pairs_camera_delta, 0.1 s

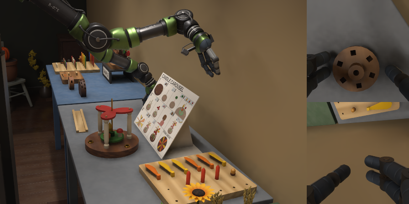R 231 -115 1304, 44 90 5, -19 4 98, 19, tips 0 -19 146, 12 18 146, -12 18 147. L 5 26 2014, 6 85 52, 93 15 -34, 74, tips 0 46 145, 12 -44 147, -12 -45 146. Base. Camera 685, 3 -95 -32

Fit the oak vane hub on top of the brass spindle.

R: position x=+0 y=+0 z=+0 grip=-1 thumb thumb_x=+0 thumb_y=+0 thumb_z=+1 index index_x=+0 index_y=+0 index_z=+0 middle middle_x=+0 middle_y=-1 middle_z=+0 | L: position x=+0 y=+1 z=+0 rotation rx=-0.1 ry=+0.1 rz=+0.0 grip=-5 thumb thumb_x=+0 thumb_y=-5 thumb_z=+0 index index_x=+0 index_y=+4 index_z=+0 middle middle_x=+0 middle_y=+4 middle_z=+0 | base forward=+0 left=+0 turn_left=+0.0
